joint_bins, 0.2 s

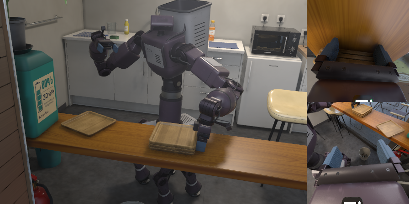R joints 46 38 -1 135 -78 74 -23, 461 -90 1166, -3 96 -29, 99 7 12, 94. L joints -4 69 33 79 73 -96 -68, 408 750 917, 6 -8 -100, 71 71 -1, 93. Torso joints 192. Camera 1222 1596 1574, -51 -77 -38, -84 53 4

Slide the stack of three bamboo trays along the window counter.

128 128 128 128 128 128 128 255 136 128 120 135 127 127 139 253 128
